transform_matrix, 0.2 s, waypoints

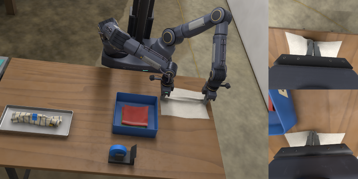R 418 159 22, -1 0 -100, -100 0 1, 3. L 417 416 22, 1 -1 -100, 100 0 1, 3. Base. Camera 1533 -121 1248, -68 7 -73, -3 99 12
right matrix: 0.001 -1.000 -0.005 0.418 -1.000 -0.001 -0.001 0.159 0.001 0.005 -1.000 0.022; gripper: 0.003
left matrix: 0.001 1.000 0.006 0.417 1.000 -0.001 -0.007 0.416 -0.007 0.006 -1.000 0.022; gripper: 0.003
base: 0.000 0.000 0.000

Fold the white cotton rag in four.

right matrix: 0.004 -1.000 0.000 0.418 -1.000 -0.004 0.004 0.158 -0.004 0.000 -1.000 0.052; gripper: 0.004
left matrix: -0.001 1.000 -0.002 0.417 1.000 0.001 -0.001 0.417 -0.001 -0.002 -1.000 0.052; gripper: 0.004
base: 0.000 0.001 0.000
